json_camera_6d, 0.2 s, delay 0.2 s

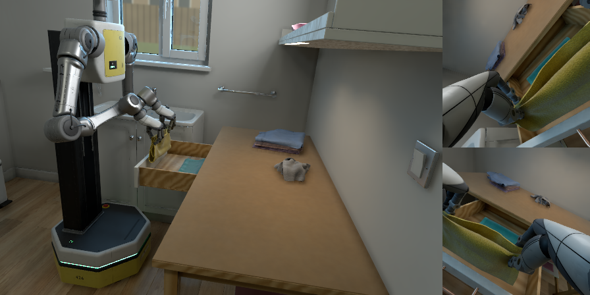R -331 -37 1525, -5 84 54, 100 8 -4, 2, tips 16 34 135, 25 52 135, 9 53 136, -12 51 132. L -303 -103 1719, -4 78 62, -100 -8 3, 1, tips 16 -36 135, 26 -53 135, 2 -53 136, -12 -50 131. Base. Camera 1363, 8 -94 -33
{"right": {"position": [-0.331, -0.037, 1.525], "rotation": [0.082, -0.535, 0.841, 0.996, 0.083, -0.045], "gripper": 0.002, "thumb": [0.016, 0.034, 0.135], "index": [0.025, 0.052, 0.135], "middle": [0.009, 0.053, 0.136], "ring": [-0.012, 0.051, 0.132]}, "left": {"position": [-0.303, -0.103, 1.719], "rotation": [-0.069, 0.620, -0.781, -0.997, -0.076, 0.028], "gripper": 0.001, "thumb": [0.016, -0.036, 0.135], "index": [0.026, -0.053, 0.135], "middle": [0.002, -0.053, 0.136], "ring": [-0.012, -0.050, 0.131]}, "base": [0.000, 0.000, 0.000]}

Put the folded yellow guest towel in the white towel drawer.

{"right": {"position": [-0.333, -0.025, 1.529], "rotation": [0.093, -0.537, 0.838, 0.994, 0.094, -0.050], "gripper": 0.000, "thumb": [0.021, 0.074, 0.118], "index": [0.020, 0.034, 0.126], "middle": [0.005, 0.041, 0.130], "ring": [-0.012, 0.051, 0.132]}, "left": {"position": [-0.305, -0.091, 1.723], "rotation": [-0.070, 0.618, -0.783, -0.996, -0.079, 0.027], "gripper": 0.000, "thumb": [0.021, -0.074, 0.118], "index": [0.020, -0.035, 0.127], "middle": [0.006, -0.041, 0.130], "ring": [-0.011, -0.052, 0.131]}, "base": [0.000, 0.000, 0.000]}
